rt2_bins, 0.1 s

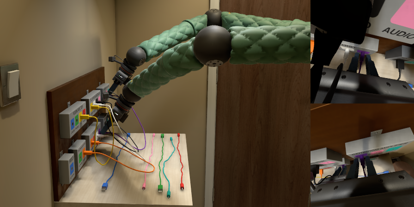R 1027 -252 1034, 60 -1 -80, -2 -100 0, 21. L 1029 -122 900, 60 -1 -80, -2 -100 0, 21. Base. Camera 759 1258 1300, 4 -98 -20, -100 -4 0

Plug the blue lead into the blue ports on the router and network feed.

0 124 128 130 128 128 128 206 120 128 135 128 128 128 206 128 128 128
